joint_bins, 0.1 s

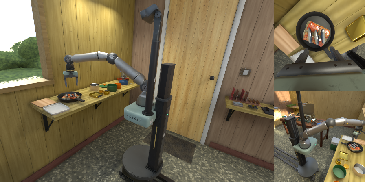R joints -12 53 34 54 -27 80 68, 639 305 152, 1 0 -100, -48 -88 0, 76. Torso joints 468. Base. Camera -442 989 523, 47 -82 -32, -85 -52 7

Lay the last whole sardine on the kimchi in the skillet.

130 123 129 134 130 126 129 255 128 128 128 128
